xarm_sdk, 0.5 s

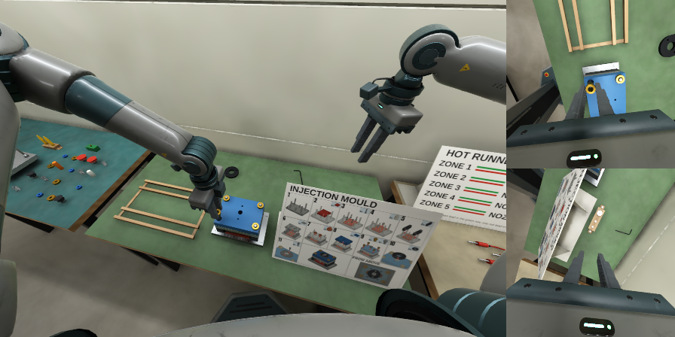R 472 -363 1199, 0 0 -100, 100 -1 0, 33. L 421 87 1020, 0 0 -100, 94 -33 0, 23. Base. Camera 134 -10 1543, 67 -7 -74, -10 -100 0
right.set_servo_cartesian([472.2, -363.2, 1198.9, 179.8, 0.2, 89.5])
right.set_gripper_position(219)
left.set_servo_cartesian([421.2, 87.0, 1020.4, -180.0, 0.1, 70.7])
left.set_gripper_position(154)
base.move(0.0, 0.0, 0.0)

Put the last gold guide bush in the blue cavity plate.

right.set_servo_cartesian([472.7, -362.5, 1198.7, 179.8, 0.1, 89.5])
left.set_servo_cartesian([421.8, 88.6, 994.6, -180.0, 1.0, 70.7])
left.set_gripper_position(0)
